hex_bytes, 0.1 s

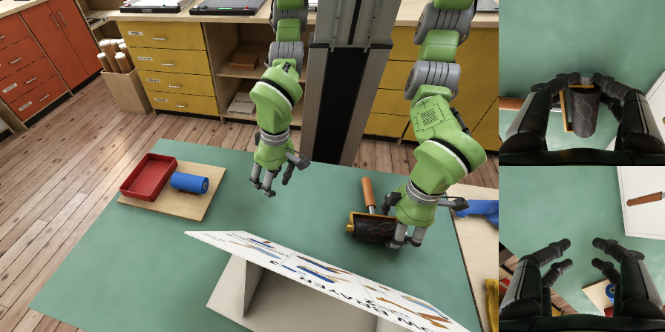R 23 503 403, -3 100 -2, -69 -3 -72, 32, tips 18 -24 146, 18 24 147, -18 24 147, -18 -24 147. L 307 572 296, 0 100 0, -20 0 -98, 16, tips 18 23 146, 18 -10 146, -18 -40 146, -18 36 146. Base. Camera 603, -6 73 68, 100 8 0

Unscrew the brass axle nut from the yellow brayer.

8677268157B37FB801BE48008008008008008008008008008008008007BC7ED7FA8007F48D3FC4800800800800800800800800800800800800800800800
